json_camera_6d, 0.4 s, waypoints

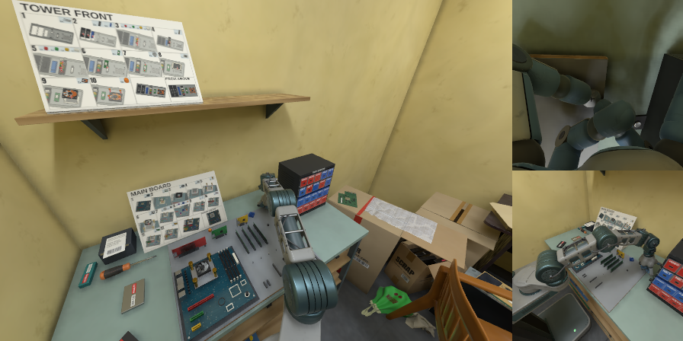R 97 251 1078, 12 77 63, 98 1 -20, 10, tips 0 -21 127, 124 0 138, 0 8 129, 24 0 98. Base. Camera 739, 0 -88 -48
{"arm": {"position": [0.097, 0.251, 1.078], "rotation": [0.161, -0.637, 0.754, 0.980, 0.013, -0.199], "gripper": 0.010, "thumb": [0.000, -0.021, 0.127], "index": [0.124, 0.000, 0.138], "middle": [0.000, 0.008, 0.129], "ring": [0.024, 0.000, 0.098]}, "base": [0.000, 0.000, 0.000]}

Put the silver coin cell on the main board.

{"arm": {"position": [0.095, 0.242, 1.073], "rotation": [0.159, -0.636, 0.755, 0.980, 0.011, -0.197], "gripper": 0.007, "thumb": [0.000, -0.021, 0.127], "index": [0.124, 0.000, 0.138], "middle": [0.000, 0.006, 0.130], "ring": [0.023, 0.000, 0.099]}, "base": [0.000, 0.000, 0.000]}
